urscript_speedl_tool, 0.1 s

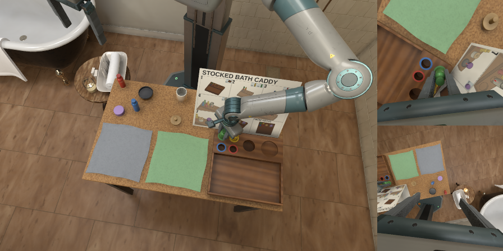R -317 557 548, 0 100 0, -87 0 49, 128. L 174 990 370, 0 100 1, -52 0 86, 29. Base. Camera 1858, 1 92 38, 100 -2 0

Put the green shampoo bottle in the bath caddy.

speedl(in_tool([0.000, 0.000, 0.000, 0.00, 0.00, 0.00]), a=5) # right
rq_move(0) # right
speedl(in_tool([0.000, 0.000, 0.000, 0.00, 0.00, 0.00]), a=5) # left
rq_move(218) # left
set_base([0.000, 0.000, 0.00])
